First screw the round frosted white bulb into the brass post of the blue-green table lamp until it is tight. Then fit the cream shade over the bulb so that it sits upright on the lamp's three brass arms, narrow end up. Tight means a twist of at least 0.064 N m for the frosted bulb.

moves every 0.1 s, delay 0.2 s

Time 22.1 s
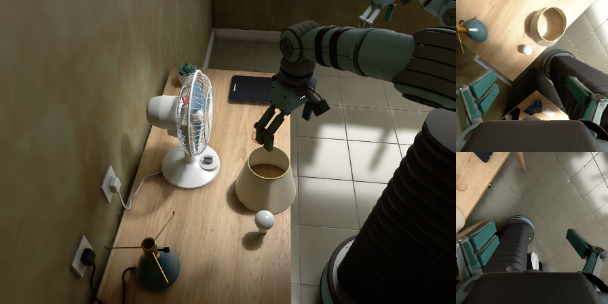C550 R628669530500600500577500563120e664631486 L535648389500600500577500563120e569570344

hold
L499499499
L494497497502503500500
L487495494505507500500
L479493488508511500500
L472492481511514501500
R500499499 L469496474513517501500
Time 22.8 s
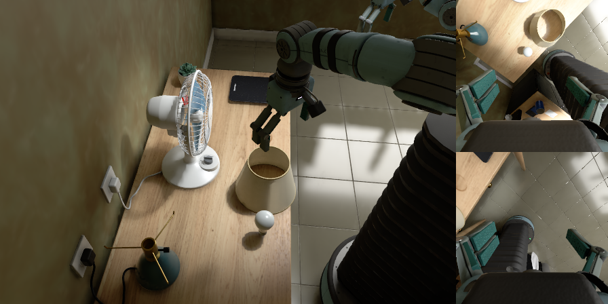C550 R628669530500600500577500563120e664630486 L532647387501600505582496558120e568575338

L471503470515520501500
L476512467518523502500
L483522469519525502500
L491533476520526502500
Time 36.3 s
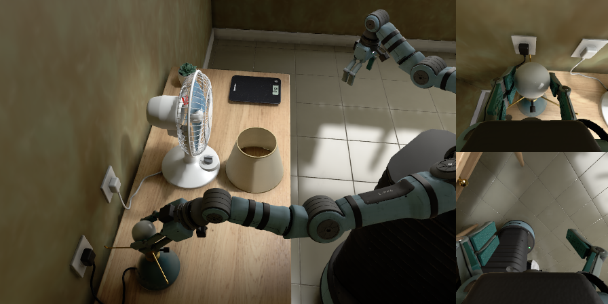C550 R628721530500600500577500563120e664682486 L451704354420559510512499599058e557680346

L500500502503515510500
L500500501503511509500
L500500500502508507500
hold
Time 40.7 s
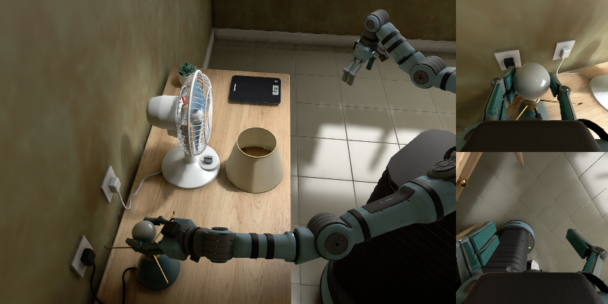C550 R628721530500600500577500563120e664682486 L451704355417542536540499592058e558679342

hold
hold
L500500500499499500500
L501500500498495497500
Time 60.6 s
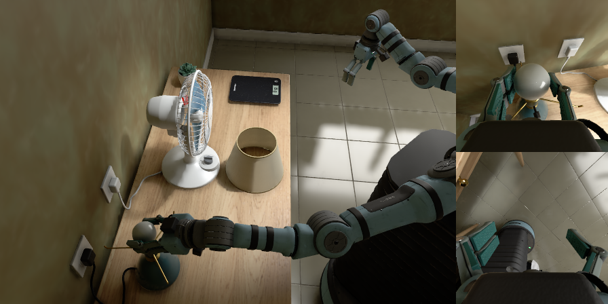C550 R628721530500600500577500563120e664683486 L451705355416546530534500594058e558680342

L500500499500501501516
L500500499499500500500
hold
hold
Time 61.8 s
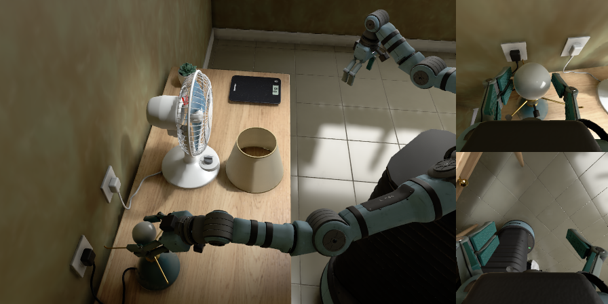C550 R628721530500600500577500563120e664683486 L451705354418557511513500599074e557681348

L500499499497465511500
L500498500495472514500
L501498502494480513481
L501500502496490508500
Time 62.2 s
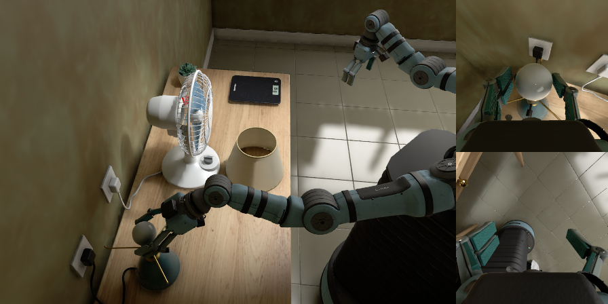C550 R628721530500600500577500563120e664683486 L450705353420551468463500593074e556683364

L501500502498497503500
L501501500499499500500
L501501499500500499500
L501501499502505495500
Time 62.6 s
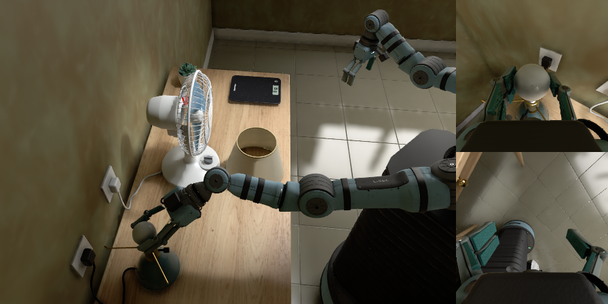C550 R628721530500600500577500563120e664683486 L450705354420541456451500587058e556682369

L501502500504511491500
L501502500504518488500
L501502500504525488500
L500502500502530491500
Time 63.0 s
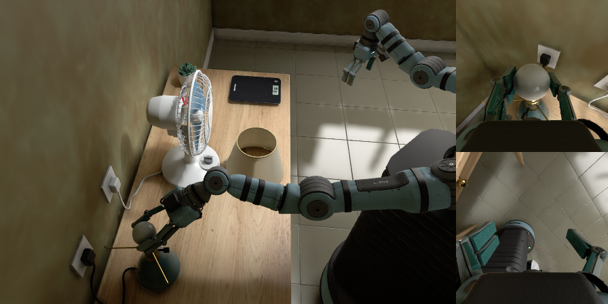C550 R628721530500600500577500563120e664683486 L450705354420549466460500592058e556682363

L500501500501532495500
L500501500500530501500
L500501501500527506500
L500501501501523509500
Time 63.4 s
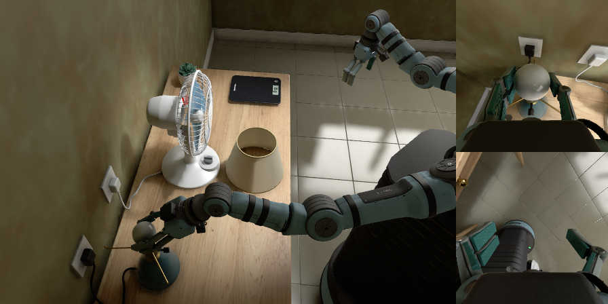C550 R628721530500600500577500563120e664683486 L451705354419558502502500600058e557681348

L500500500503519510500
L500500500503514509500
L500500500502509507500
hold
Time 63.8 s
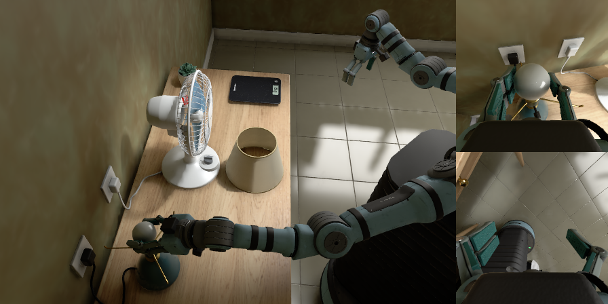C550 R628721530500600500577500563120e664683486 L450705355416546530534499594058e559680342

L500500499500501501516
hold
L501500499499500500500
hold
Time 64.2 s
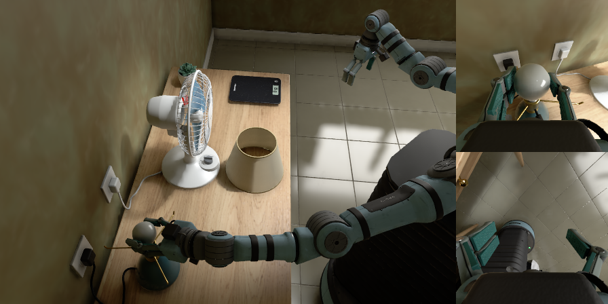C550 R628721530500600500577500563120e664683486 L450705355416541536539499592060e558680342

L500499500
hold
hold
hold
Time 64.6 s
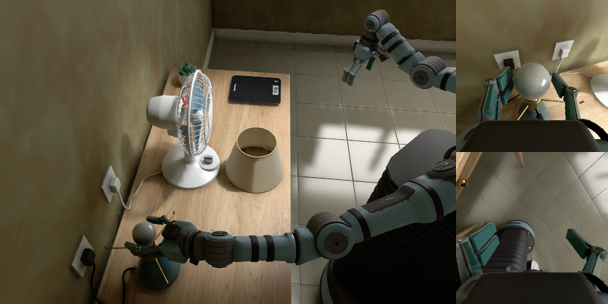C550 R628721530500600500577500563120e664683486 L450705354416541536539500592074e558680342

L500501501499496496500
L500501501497491492500
L501501501497484489500
L501500500497477488500
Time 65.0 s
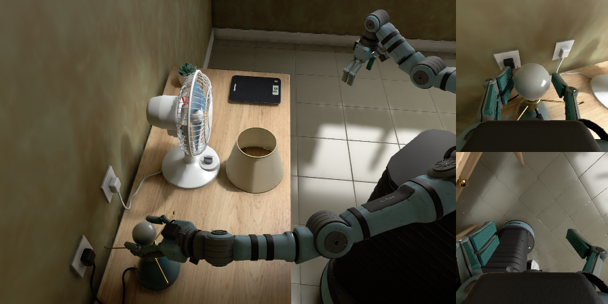C550 R628721530500600500577500563120e664683486 L450705355417545532536500593074e558680343

L500500499498471490500
L499499498499465495500
L499499499498462504500
L500499499497464511500
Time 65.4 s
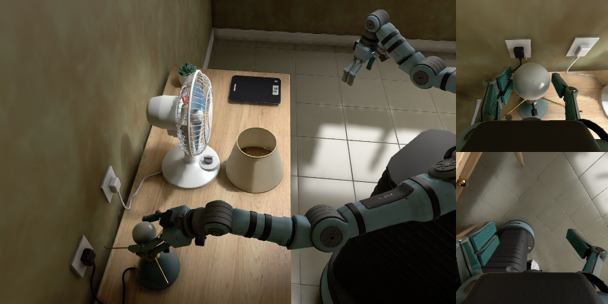C550 R628721530500600500577500563120e664683486 L451706354419559501500499600074e556681353

L501498500495471514500
L501498501494481513481
L501499502496490508500
hold
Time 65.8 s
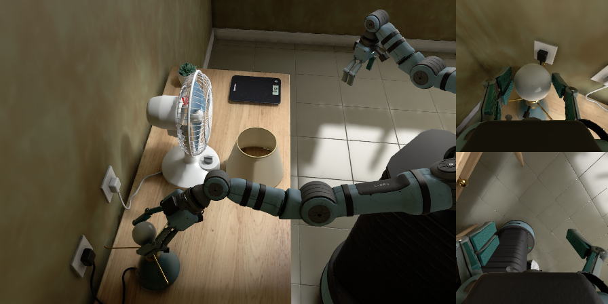C550 R628721530500600500577500563120e664683486 L450705354420546461456500590074e556682367

hold
L501500500500501499500
L501501500502505496500
L501501500503511492500
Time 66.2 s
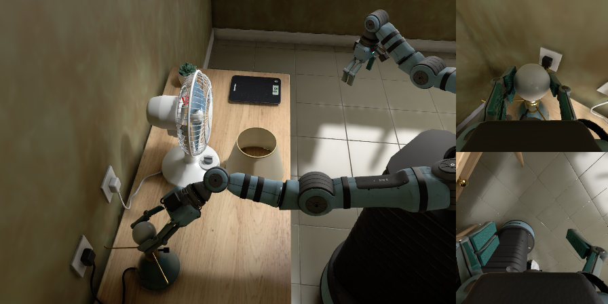C550 R628721530500600500577500563120e664683486 L450705354421541456451500587058e556682369

L501502500504518488500
L500502501504524487500
L500501501503529491500
L500501501501531496500
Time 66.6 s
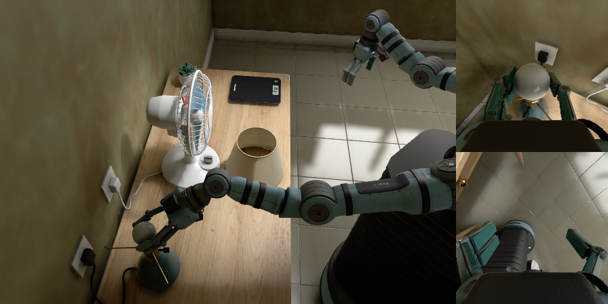C550 R628721530500600500577500563120e664683486 L451705354420554473469501595058e556681359

L500501502500531501500
L500501502501527506500
L500500502502523510500
L500500501502519511500
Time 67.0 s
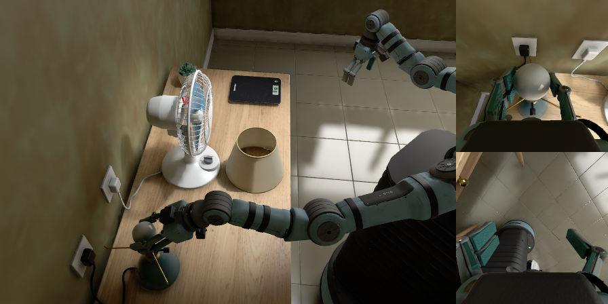C550 R628721530500600500577500563120e664683486 L451705354418557510512500599058e557680346

L500500500502514510500
L500499501502510507500
L500499500501505504500
L500500500500501501516
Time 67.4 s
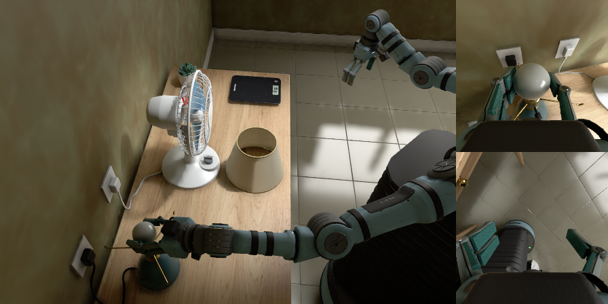C550 R628721530500600500577500563120e664683486 L450705355416543533537500593058e558680342

L500500500500500500500
hold
hold
L501500500
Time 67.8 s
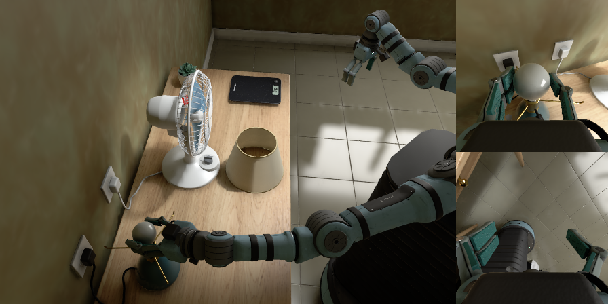C550 R628721530500600500577500563120e664683486 L450705355416541536540500592074e558679343

L501500500498496496500
L500500500497491493500
L500500500497484490500
L500500500497478488500
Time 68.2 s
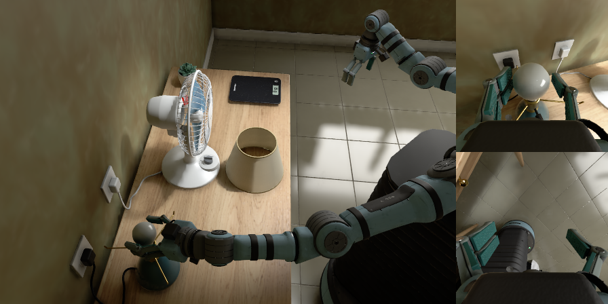C550 R628721530500600500577500563120e664683486 L450705355417545532536500593074e558680343

L500500499498471490500
L500499499499466494500
L500499499499464503500
L500499499497464510500
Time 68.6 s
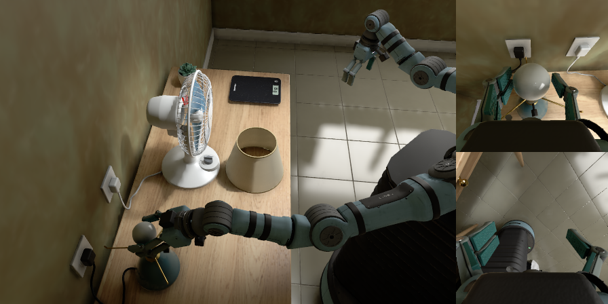C550 R628721530500600500577500563120e664683486 L450706354419558501501500600074e556681352

L500498499495472514500
L501498501494480513481
L501499502496489508500
hold
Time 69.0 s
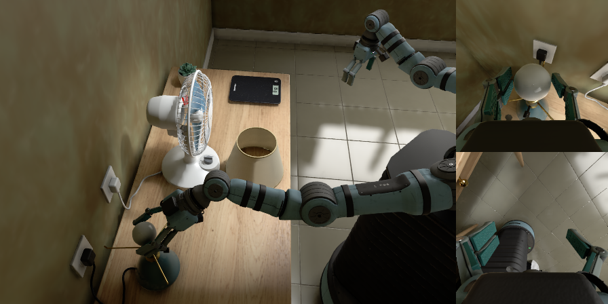C550 R628721530500600500577500563120e664683486 L450705353420547462457500591074e556682367

hold
L501500500500501499500
L501500500502505496500
L501501500503511492500
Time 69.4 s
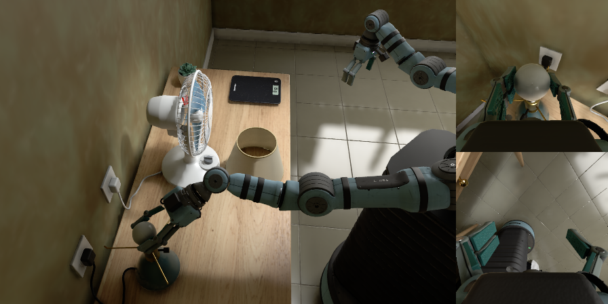C550 R628721530500600500577500563120e664683486 L450705354420542456452500588058e556682369

L501501500504518489500
L500501501504524488500
L500501501502528491500
L500501501501530496507
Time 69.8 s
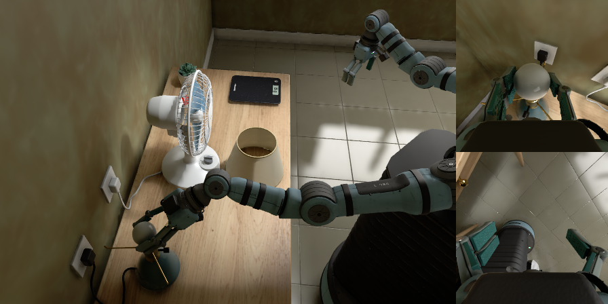C550 R628721530500600500577500563120e664683486 L451705354420554474470500595058e556682359

L500500501500529502500
L500500502500527506500
L500500502501523509500
L500499501503519511500
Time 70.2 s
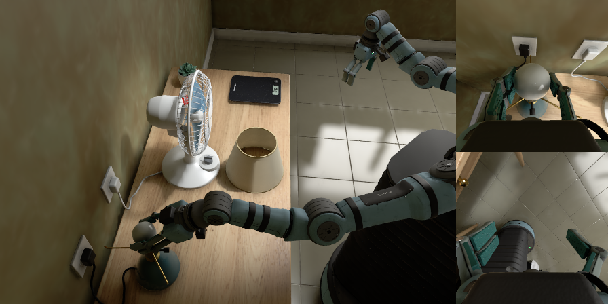C550 R628721530500600500577500563120e664683486 L451706354418557509511500599058e557681346

L500499500503514509506
L501499500502510507500
hold
L501499500500502501515
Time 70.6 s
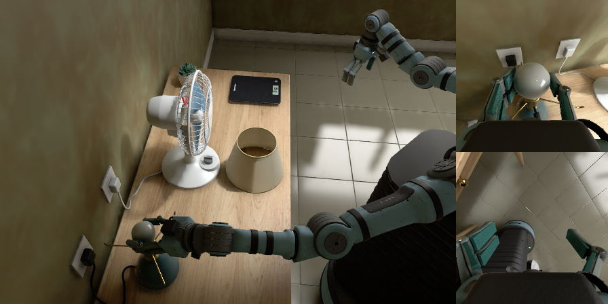C550 R628721530500600500577500563120e664683486 L450705355416544533536499593059e558680342

hold
hold
hold
hold
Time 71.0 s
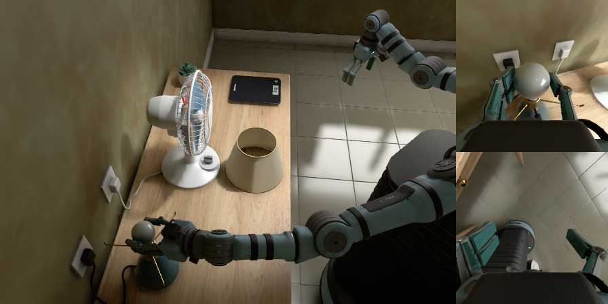C550 R628721530500600500577500563120e664683486 L450705355416542535539500592073e558680343

hold
L503499499498495495506
L505497499497490490511
L510490499496486488500
L516482499497483489500
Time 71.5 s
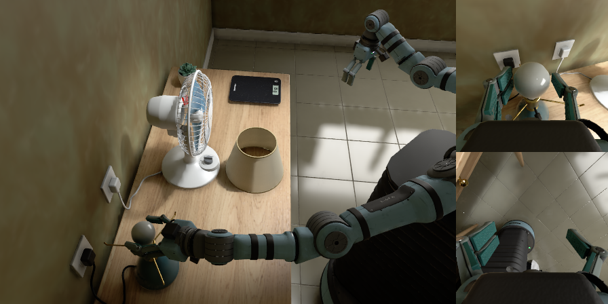C550 R627721530500600500577500563120e664683486 L451705355417547530534500594077e559681341

L524474501498483492500
L530471505498486496495
L535481517498492499500
L536496529498499500492
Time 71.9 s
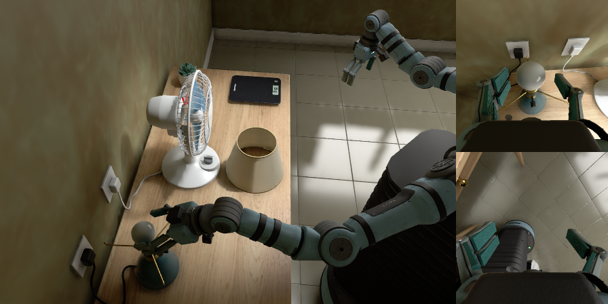C550 R628721530500600500577500563120e664682486 L459696355419558508510500599085e562679333

L537506537497504500500
L537509539497505500495
L536510538497505500500
L535509538496505500496
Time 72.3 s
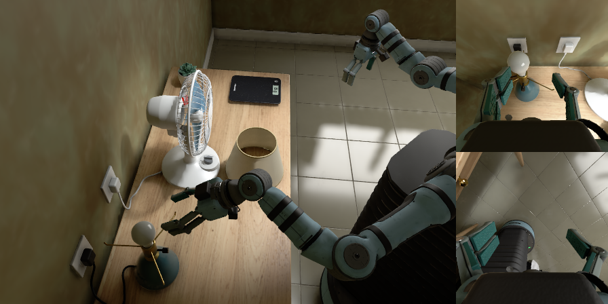C550 R628721530500600500577500563120e664682486 L474694367417556503507505600074e565672325

L535509538496505500500
L534508538497504501495
L535508539497504501500
L535508538496504501496
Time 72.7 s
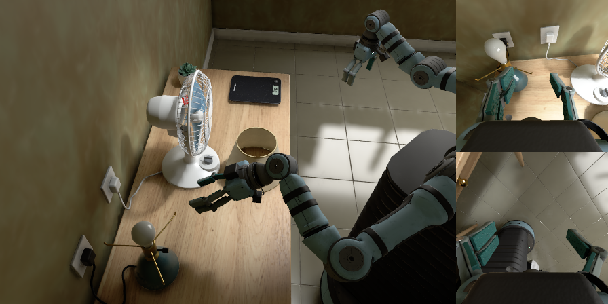C550 R628721530500600500577500563120e664683486 L490698383416554505513511599065e565688332

L535508539496504502500
L536509540496504502495
L535509540496504501500
L535508538496503502496
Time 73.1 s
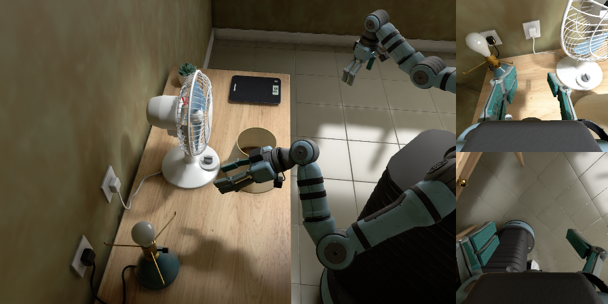C550 R628721530500600500577500563120e664683486 L505701399415552506517516597057e570709353

L535508538496503502500
L534508537496503502496
L533508536497504502500
L528509533497504502500
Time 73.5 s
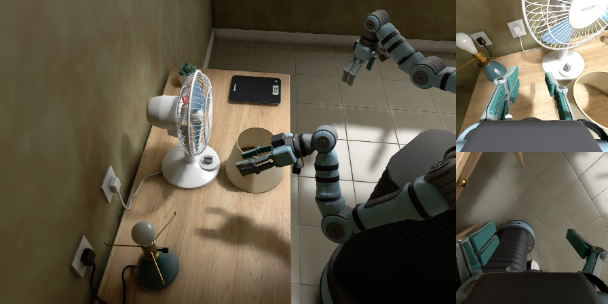C550 R628721530500600500577500563120e664683486 L520704415414550507521522595048e588724380

L516516526497503501500
L505522519
L500516510
L500507504
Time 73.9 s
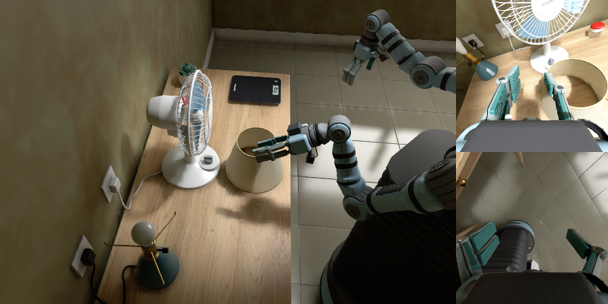C550 R628721530500600500577500563120e664683486 L529709427413548508524526594046e604728392

hold
L501500501499501500500
hold
L500500500
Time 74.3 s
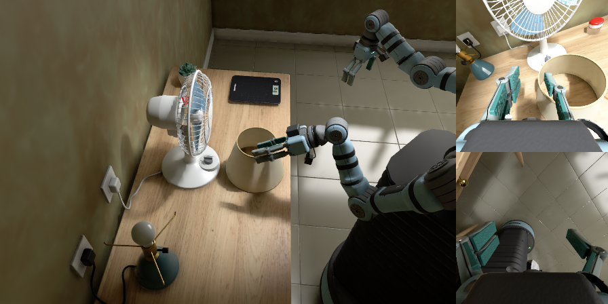C550 R628721530500600500577500563120e664683486 L529712429413548509524526593046e605728392

hold
hold
L494510502
L489520504
L488522504
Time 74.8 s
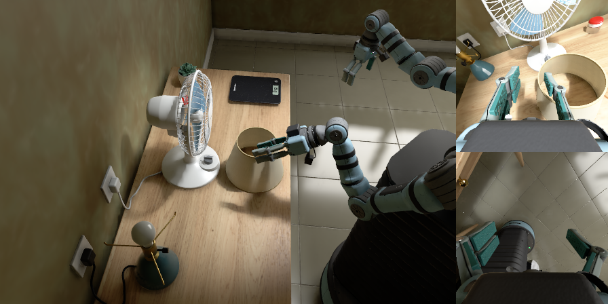C550 R628721530500600500577500563120e664683486 L528713429413548509525527593046e605728391

L490520504
L492516503
L494513503
L495510502
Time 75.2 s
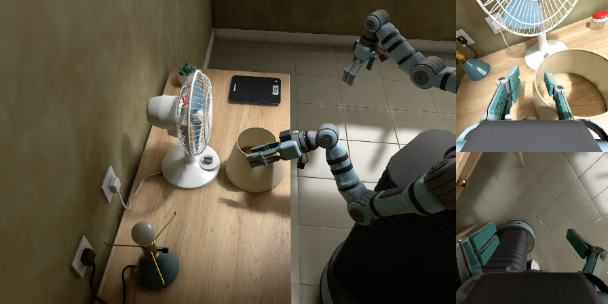C550 R628721530500600500577500563120e664683486 L523722431413549508524527593046e604729388

L496508501
L498505501
hold
hold
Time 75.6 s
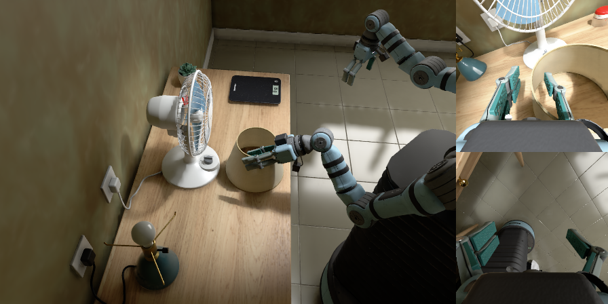C550 R628721530500600500577500563120e664683486 L521726432413548509524527593046e603729386

hold
L500500500500500500460
L500500500500500500460
L500499500500500500460
L500499500500500500469
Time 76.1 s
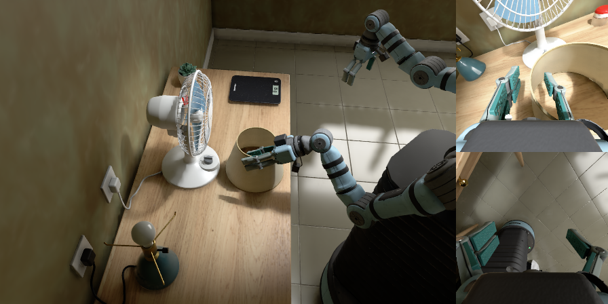C550 R628721530500600500577500563120e664683486 L521726432413548509525527593038e603729386

hold
hold
L502495499
L504485498
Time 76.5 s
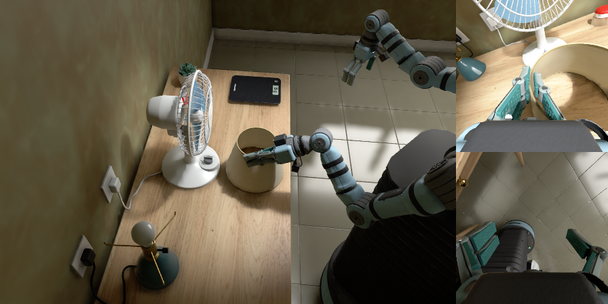C550 R628721530500600500577500563120e664683486 L521726432413548509525527593006e603729387

L505478497
L504476497
L503482497
L502490498
